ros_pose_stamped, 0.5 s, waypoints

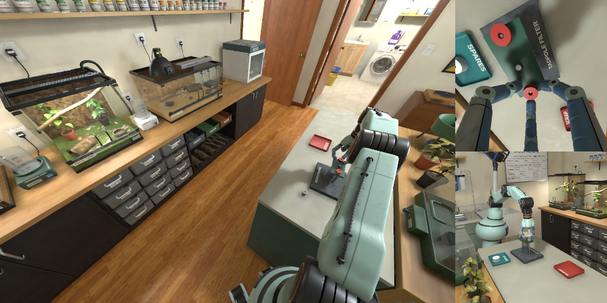R 313 -607 150, -1 1 -100, 93 -35 -1, 34, tips 0 -25 147, 22 12 147, -21 12 146. Base. Camera 48 176 739, 66 -29 -69, -41 -91 0
pose: {position: {x: 0.3130, y: -0.6072, z: 0.1496}, orientation: {x: -0.823, y: -0.568, z: 0.000, w: 0.004}}
gripper: {position: 0.0339}
thumb: {thumb_x: 0.0000, thumb_y: -0.0251, thumb_z: 0.1465}
index: {index_x: 0.0219, index_y: 0.0122, index_z: 0.1467}
middle: {middle_x: -0.0214, middle_y: 0.0123, middle_z: 0.1461}
base: {forward: 0.0000, left: 0.0000, turn_left: 0.000}

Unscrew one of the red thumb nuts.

pose: {position: {x: 0.3129, y: -0.6075, z: 0.1492}, orientation: {x: -0.999, y: -0.050, z: 0.002, w: 0.007}}
gripper: {position: 0.0338}
thumb: {thumb_x: 0.0000, thumb_y: -0.0256, thumb_z: 0.1466}
index: {index_x: 0.0223, index_y: 0.0123, index_z: 0.1465}
middle: {middle_x: -0.0213, middle_y: 0.0124, middle_z: 0.1462}
base: {forward: 0.0001, left: 0.0000, turn_left: 0.000}
